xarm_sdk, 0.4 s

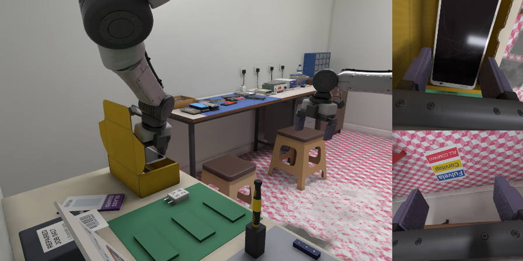R 441 -66 122, 4 10 -99, -93 -35 -7, 94. L 482 480 102, 35 14 -93, 40 -91 2, 69. Base. Camera -277 540 403, 92 -25 -30, -27 -96 -2
right.set_servo_cartesian([440.6, -65.5, 122.1, -175.8, 4.4, -69.0])
right.set_gripper_position(850)
left.set_servo_cartesian([481.8, 479.7, 102.5, 178.9, -21.8, 24.2])
left.set_gripper_position(625)
base.move(0.0, 0.0, 0.0)

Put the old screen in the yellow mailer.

right.set_servo_cartesian([440.3, -65.7, 122.0, -175.8, 4.4, -69.0])
left.set_servo_cartesian([498.1, 492.5, 102.8, 179.9, -22.0, 23.8])
left.set_gripper_position(582)
base.move(0.1, -0.1, 0.0)
